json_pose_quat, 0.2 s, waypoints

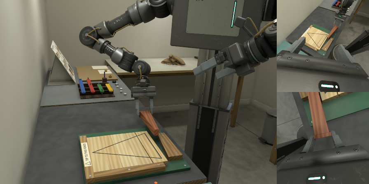R 247 -233 923, 30 26 -92, 66 -75 0, 53. L 479 80 1205, -18 -80 -58, -90 37 -22, 110. Base. Camera 1166 205 1361, -84 -43 -32, -47 88 4
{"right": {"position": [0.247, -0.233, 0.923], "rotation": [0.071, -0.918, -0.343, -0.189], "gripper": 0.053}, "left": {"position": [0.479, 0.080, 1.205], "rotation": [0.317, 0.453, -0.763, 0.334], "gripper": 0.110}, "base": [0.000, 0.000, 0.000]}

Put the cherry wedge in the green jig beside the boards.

{"right": {"position": [0.247, -0.233, 0.915], "rotation": [0.072, -0.917, -0.343, -0.190], "gripper": 0.043}}
